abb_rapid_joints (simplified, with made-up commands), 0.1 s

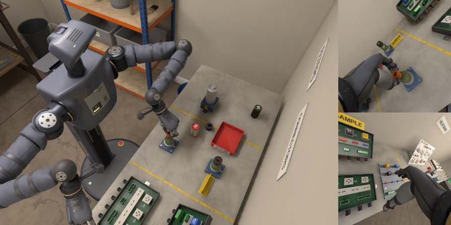R joints 66 89 -47 135 -114 99 -100, 402 -401 238, 0 0 -100, 77 -64 0, 96, tips 15 -12 123, 21 106 124, 4 106 125, -13 107 122, -28 104 102. L joints 95 42 -103 134 48 -78 86, 437 97 121, 2 4 -100, -98 22 -1, 19, tips 15 -29 124, 24 -63 125, 6 -63 125, -10 -43 56, -22 -41 51. Torso joints 730. Base. Camera 738 -434 1141, -29 51 -81, 87 50 0
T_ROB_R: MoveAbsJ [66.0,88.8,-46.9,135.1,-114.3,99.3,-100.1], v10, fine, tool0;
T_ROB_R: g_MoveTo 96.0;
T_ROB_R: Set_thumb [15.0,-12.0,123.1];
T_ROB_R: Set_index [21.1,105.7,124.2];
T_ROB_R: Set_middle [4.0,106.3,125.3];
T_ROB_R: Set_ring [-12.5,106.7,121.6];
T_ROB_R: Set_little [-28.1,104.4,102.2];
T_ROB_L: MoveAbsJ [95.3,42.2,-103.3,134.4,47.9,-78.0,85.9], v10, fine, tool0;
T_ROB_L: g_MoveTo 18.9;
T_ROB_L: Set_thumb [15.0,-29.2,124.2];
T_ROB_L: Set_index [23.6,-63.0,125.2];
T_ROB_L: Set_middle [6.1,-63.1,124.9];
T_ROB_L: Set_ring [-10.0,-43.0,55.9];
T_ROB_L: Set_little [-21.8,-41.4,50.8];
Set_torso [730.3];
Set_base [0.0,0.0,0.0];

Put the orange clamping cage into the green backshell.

T_ROB_L: MoveAbsJ [95.5,41.0,-103.8,134.4,47.2,-79.9,86.0], v50, fine, tool0;
T_ROB_L: g_MoveTo 4.1;
T_ROB_L: Set_thumb [17.6,-52.1,116.2];
T_ROB_L: Set_index [21.6,-51.2,121.3];
T_ROB_L: Set_middle [5.9,-53.1,120.9];
T_ROB_L: Set_ring [-10.1,-42.6,55.9];
T_ROB_L: Set_little [-21.1,-40.6,51.4];
Set_base [-0.1,0.0,0.0];
